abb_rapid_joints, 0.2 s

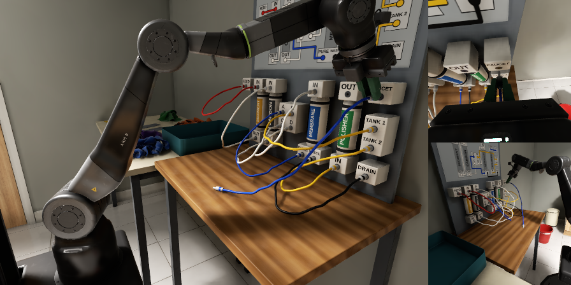R joints 24 39 30 16 75 -23, 719 -301 1111, 63 0 -77, 0 -100 0, 12. Torso joints 273. Base. Camera 90 -628 1171, 47 83 -29, 87 -50 -1
MoveAbsJ [24.1,39.3,29.6,15.6,74.9,-23.3], vmax, fine, tool0;
g_MoveTo 11.9;
Set_torso [273.5];
Set_base [0.0,0.0,0.0];

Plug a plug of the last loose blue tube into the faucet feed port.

MoveAbsJ [23.8,40.3,27.9,15.4,75.4,-22.8], vmax, fine, tool0;
g_MoveTo 0.0;
Set_base [0.1,0.0,0.0];
